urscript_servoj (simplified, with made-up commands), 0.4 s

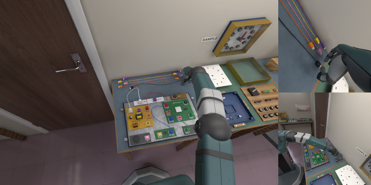R joints -64 78 37 23 -31, 414 723 7, 35 0 -94, 2 100 1, 11, tips 18 29 106, 18 65 108, 6 44 74. Torso joints 640. Base. Head 77 58. Camera -45 240 742, 11 51 -85, 98 -22 0
servoj([-1.1213, 1.3573, 0.6544, 0.4003, -0.5450])
rq_move(227)
set_thumb([0.018, 0.029, 0.106])
set_index([0.018, 0.065, 0.108])
set_middle([0.006, 0.044, 0.074])
set_torso([0.640])
set_base([0.000, 0.000, 0.0000])
set_head([1.3499, 1.0187])

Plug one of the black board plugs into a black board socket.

servoj([-1.1294, 1.3861, 0.6651, 0.3548, -0.5404])
rq_move(226)
set_index([0.017, 0.064, 0.108])
set_base([0.000, 0.000, 0.0002])
set_head([1.3475, 1.0188])
